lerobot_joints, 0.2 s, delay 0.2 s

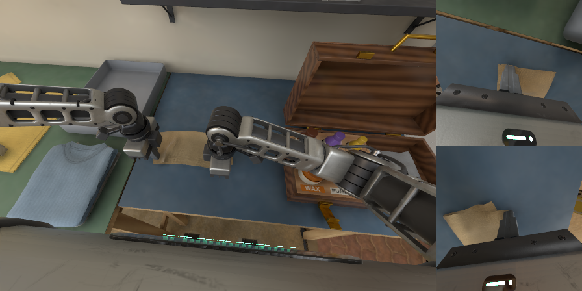R joints 44 12 -74 105 -133 102 172, 317 17 13, 0 2 -100, -100 1 0, 0. L joints 77 58 -107 118 71 -68 -26, 347 226 14, -1 -3 -100, 100 -1 0, 0. Torso joints 423. Base. Head 5 58. Camera 108 6 482, 53 5 -85, 9 -100 0
{"right_j1.pos": 44.5, "right_j2.pos": 12.0, "right_j3.pos": -74.3, "right_j4.pos": 105.0, "right_j5.pos": -132.7, "right_j6.pos": 101.8, "right_j7.pos": 172.2, "right_grip.pos": 0, "left_j1.pos": 76.7, "left_j2.pos": 58.2, "left_j3.pos": -106.7, "left_j4.pos": 117.9, "left_j5.pos": 70.8, "left_j6.pos": -67.6, "left_j7.pos": -26.4, "left_grip.pos": 0, "t1.pos": 423.2, "forward.pos": 0.0, "left.pos": 0.0, "turn_left.pos": 0.0, "pan.pos": 5.0, "tilt.pos": 57.9}

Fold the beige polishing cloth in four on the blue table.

{"right_j1.pos": 44.6, "right_j2.pos": 13.9, "right_j3.pos": -73.7, "right_j4.pos": 104.9, "right_j5.pos": -132.1, "right_j6.pos": 100.9, "right_j7.pos": 170.5, "right_grip.pos": 0, "left_j1.pos": 76.5, "left_j2.pos": 58.1, "left_j3.pos": -106.8, "left_j4.pos": 117.6, "left_j5.pos": 70.8, "left_j6.pos": -67.4, "left_j7.pos": -26.5, "left_grip.pos": 0, "t1.pos": 422.8, "forward.pos": 0.1, "left.pos": -0.1, "turn_left.pos": 0.0, "pan.pos": 5.0, "tilt.pos": 57.9}
